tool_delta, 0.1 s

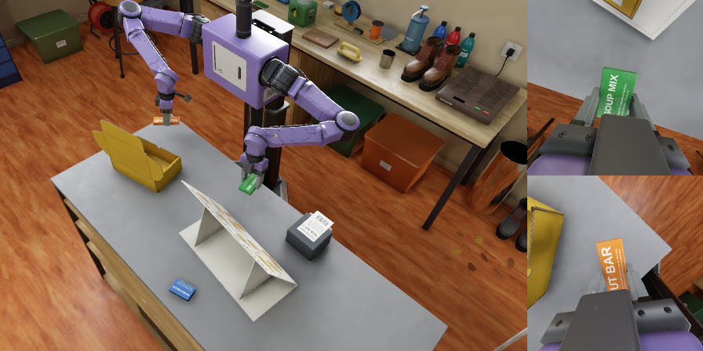R -351 1163 1328, -11 99 -2, -10 1 99, 39. L 20 1164 993, -6 99 -9, -85 0 53, 54. Base. Camera 2065, 4 75 66, 100 -6 0

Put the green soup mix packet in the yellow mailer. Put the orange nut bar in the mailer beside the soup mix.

R532495469500500490497 L514533468500500500498 B500500500
